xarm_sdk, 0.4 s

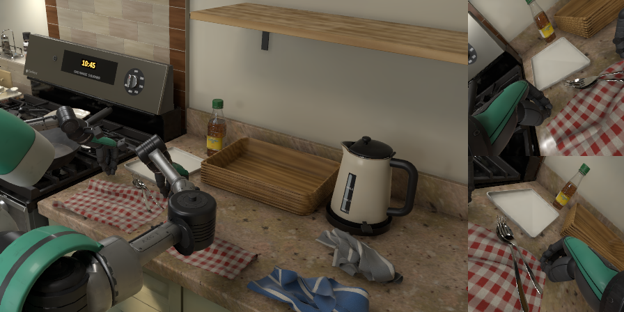R 646 62 935, 2 9 -100, 99 10 3, 0, tips 17 47 121, 23 58 125, 4 53 124, -12 52 122, -28 54 109. L 640 282 945, 2 -8 -100, -100 4 -2, 0, tips 14 -44 123, 21 -53 126, 4 -53 125, -13 -51 121, -28 -53 109. Base. Camera -308 -752 1638, 77 48 -42, 54 -84 4
right.set_servo_cartesian([645.6, 62.2, 935.4, 178.5, -4.8, 96.0])
right.set_gripper_position(0)
right.move_thumb(16.5, 47.3, 121.3)
right.move_index(22.5, 58.1, 125.4)
right.move_middle(3.7, 53.1, 123.6)
right.move_ring(-12.5, 52.2, 122.0)
right.move_little(-27.8, 53.9, 109.1)
left.set_servo_cartesian([639.9, 281.7, 945.5, -178.6, -4.7, -92.7])
left.set_gripper_position(0)
left.move_thumb(13.6, -44.1, 123.1)
left.move_index(20.9, -53.0, 125.8)
left.move_middle(4.0, -53.2, 125.2)
left.move_ring(-12.5, -51.1, 121.3)
left.move_little(-28.0, -53.0, 109.4)
base.move(0.0, 0.0, 0.0)

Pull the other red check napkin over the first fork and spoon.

right.set_servo_cartesian([645.6, 62.1, 933.7, 178.4, -4.8, 96.0])
right.set_gripper_position(131)
right.move_thumb(14.9, 31.7, 124.7)
right.move_index(21.0, 59.5, 125.4)
right.move_middle(3.7, 60.8, 125.4)
right.move_ring(-12.5, 60.7, 121.7)
right.move_little(-27.8, 62.4, 109.1)
left.set_servo_cartesian([639.8, 281.7, 945.6, -178.6, -4.7, -92.7])
left.move_thumb(14.5, -45.3, 122.1)
left.move_index(20.9, -51.0, 124.8)
left.move_middle(4.0, -52.4, 124.8)
left.move_ring(-12.5, -51.3, 121.3)
left.move_little(-27.9, -53.0, 109.4)
